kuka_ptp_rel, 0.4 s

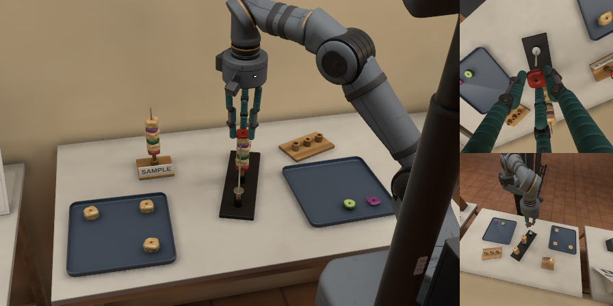R joints 17 -56 39 53 -35 109 -6, 551 228 235, 0 0 -100, -18 98 0, 34. Torso joints 769. Base. Camera -481 524 939, 79 -20 -58, -23 -97 2

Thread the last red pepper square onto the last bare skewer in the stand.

PTP_REL {A1 2.99, A2 -5.33, A3 -0.27, A4 3.10, A5 1.95, A6 -3.94, A7 4.25}
GRIP(28.5)
